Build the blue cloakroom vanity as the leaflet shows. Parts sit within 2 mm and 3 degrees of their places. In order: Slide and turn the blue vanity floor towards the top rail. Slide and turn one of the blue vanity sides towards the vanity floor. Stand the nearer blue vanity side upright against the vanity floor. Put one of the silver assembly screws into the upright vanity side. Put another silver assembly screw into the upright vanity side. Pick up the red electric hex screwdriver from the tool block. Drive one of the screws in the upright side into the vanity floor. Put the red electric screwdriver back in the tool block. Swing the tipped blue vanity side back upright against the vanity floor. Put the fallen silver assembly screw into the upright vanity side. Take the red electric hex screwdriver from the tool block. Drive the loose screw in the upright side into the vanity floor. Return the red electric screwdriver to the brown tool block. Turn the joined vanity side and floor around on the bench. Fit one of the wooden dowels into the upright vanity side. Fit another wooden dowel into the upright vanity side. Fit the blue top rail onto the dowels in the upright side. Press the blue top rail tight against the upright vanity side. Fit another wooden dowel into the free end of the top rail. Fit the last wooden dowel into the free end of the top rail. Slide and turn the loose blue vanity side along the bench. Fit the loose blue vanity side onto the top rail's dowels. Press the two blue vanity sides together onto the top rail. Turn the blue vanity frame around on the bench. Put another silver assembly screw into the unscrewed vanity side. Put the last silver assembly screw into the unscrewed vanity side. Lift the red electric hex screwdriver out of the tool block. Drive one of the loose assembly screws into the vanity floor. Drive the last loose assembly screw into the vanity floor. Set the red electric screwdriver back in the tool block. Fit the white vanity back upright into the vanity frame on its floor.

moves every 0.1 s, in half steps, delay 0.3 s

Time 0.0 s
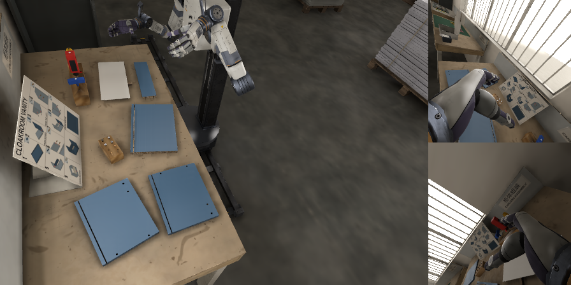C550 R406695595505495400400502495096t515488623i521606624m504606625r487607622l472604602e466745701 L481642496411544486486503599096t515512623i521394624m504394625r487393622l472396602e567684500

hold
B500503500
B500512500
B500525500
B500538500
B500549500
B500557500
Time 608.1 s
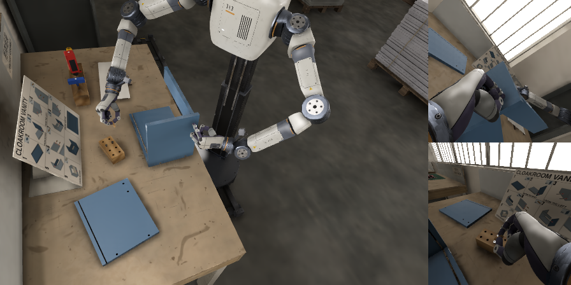C550 R426723451540575448437481424000t518538605i519556608m506545563r490543556l478542551e430651565 L514696435434494575575499566000t521456580i518453624m506456575r490460566l477461560e623648427

R529474572488504463500
R540472581489508464500
R547468589488512470500
R553466592486516474500
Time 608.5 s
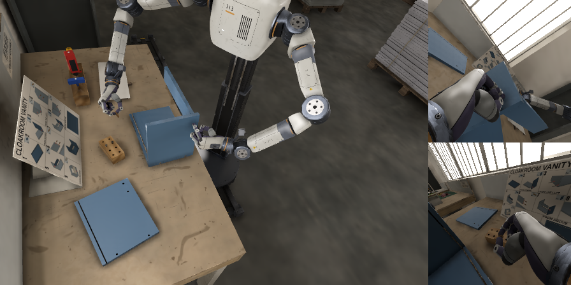C550 R430718463557557441434490426000t518538605i519556608m506545563r490543556l478542551e428643572 L514697435434494575575499566000t521456580i518453624m506456575r490460566l477461560e623648427

R556466592485516476500
R559466593484516479500
R559464593483516480500
R561466592482516483500
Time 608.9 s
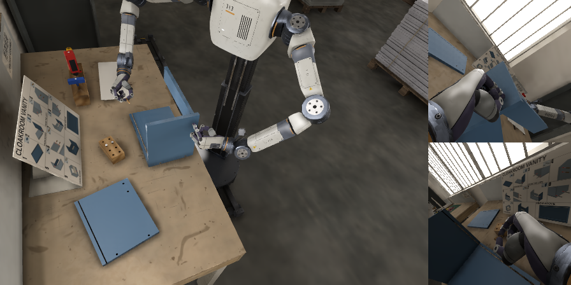C550 R440711481560540431425497434000t518538605i519556608m506545563r490543556l478542551e430637588 L514696435434494575575499566000t521456580i518453624m506456575r490460566l477461560e623648427

R562466594480516484500
R562466594480516484500
R563466592480514487500
R563466592480514487500
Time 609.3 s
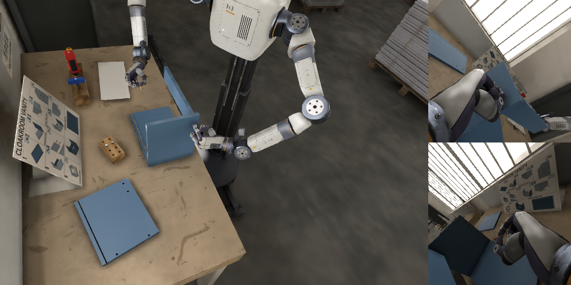C550 R452703500555524420418499443000t518538605i519556608m506545563r490543556l478542551e432629597 L514697435434494575575499566000t521456580i518453624m506456575r490460566l477461560e623648427

R563468588478512488500
R560470580480512487500
R551478546485508491500
R540486515490506495500
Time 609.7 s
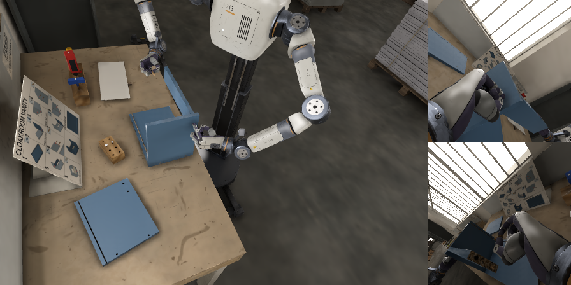C550 R464695518547509412412500453000t518538605i519556608m506545563r490543556l478542551e434626601 L514697435434494575575499566000t521456580i518453624m506456575r490460566l477461560e623648427

R527494490
R517498482
R506500484
R503500493499498498500
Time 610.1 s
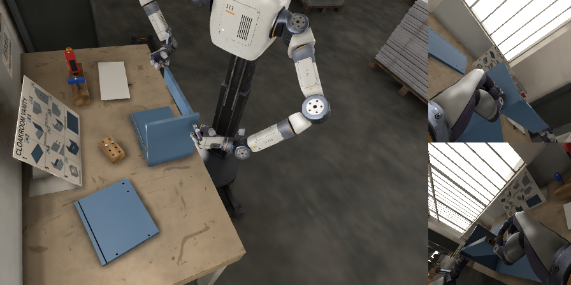C550 R472692523542500409409500458000t518538605i519556608m506545563r490543556l478542551e435630602 L514696435434494575575499566000t521456580i518453624m506456575r490460566l477461560e623648427

hold
hold
hold
R503500493501502502500 L499500503
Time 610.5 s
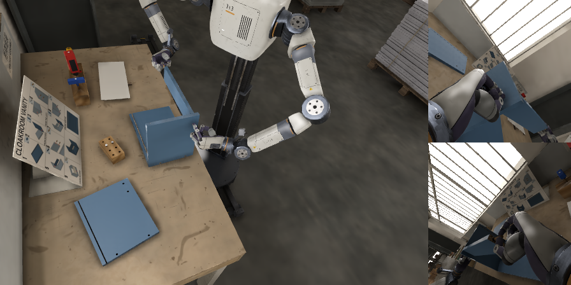C550 R473692521543500410410500457000t518538605i519556608m506545563r490543556l478542551e435631602 L514697435434494575575499566000t521456580i518453624m506456575r490460566l477461560e623648427

R504500488501504502500t503524481i507473476 L500500507
R505500490 L500500507500498500500
R503500493
R502500496
R503500493 L498500501
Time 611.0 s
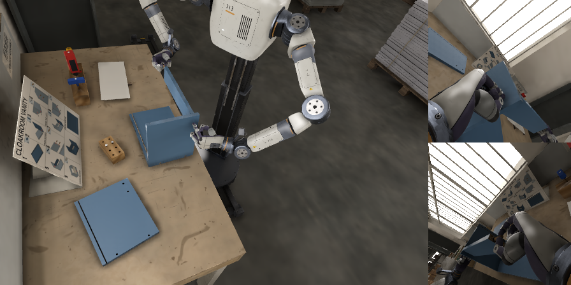C550 R474692520542500409409500458000t518538605i519556608m506545563r490543556l478542551e435633601 L514697436434494575575499566000t521456580i518453624m506456575r490460566l477461560e623649427

hold
R502498496 L498500504
R501496497 L499500503
hold
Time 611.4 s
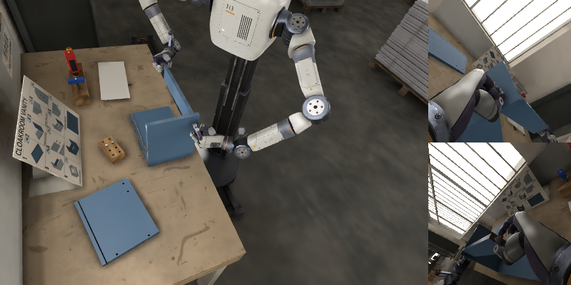C550 R474692519542500409409500458000t518538605i519556608m506545563r490543556l478542551e435633601 L514696436434494575575499566000t521456580i518453624m506456575r490460566l477461560e623649427

R499498498
R499500498500500500500 Li499499500
R499502498
R502504499
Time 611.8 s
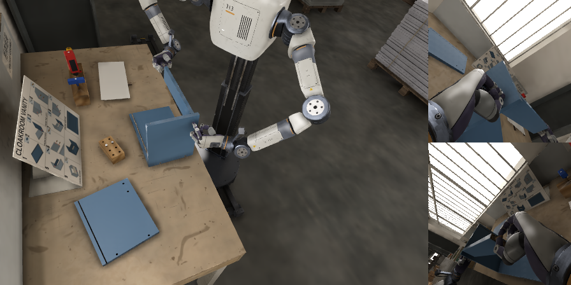C550 R474691518541500409409500459000t518538605i519556608m506545563r490543556l478542551e435633601 L514696437434494575575499566000t521456580i518452624m506456575r490460566l477461560e623649427

hold
R504504500
R504502500 Li499497501
R506500501
hold
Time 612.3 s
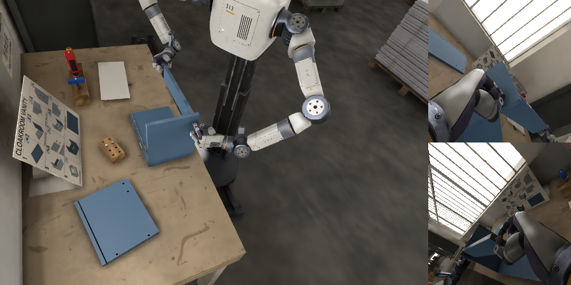C550 R474692518541500409409500459000t518538605i519556608m506545563r490543556l478542551e435633601 L514696437434494575575499566000t521456580i517453624m506456575r490460566l477461560e623649427

R503498501
R502496499
hold
R501498497
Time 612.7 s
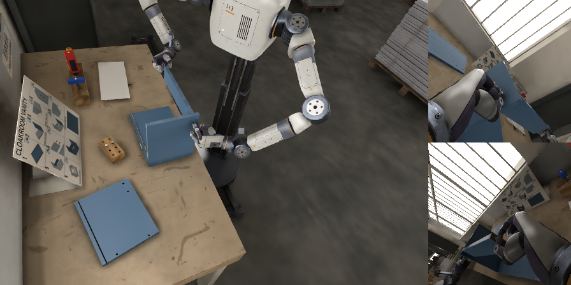C550 R474692518541500409409500459000t518538605i519556608m506545563r490543556l478542551e435633601 L514697437434494575575499566000t521456580i517452625m506456575r490460566l477461560e624649427

R501500497 L499500503
L498500504
R502502496
hold
hold
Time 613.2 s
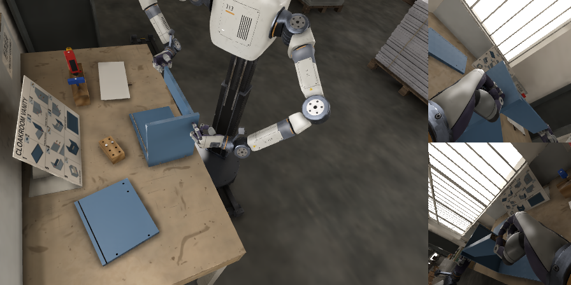C550 R474691518541501409409500459000t518538605i519556608m506545563r490543556l478542551e435633601 L514697437434494575575499566000t521456580i517451625m506456575r490460566l477461560e624649427

Li499500500
Li499500500
Li500501500
hold
L498500504
R504500495 L499500506
R505500492
R505500492 L498500508
R505500492
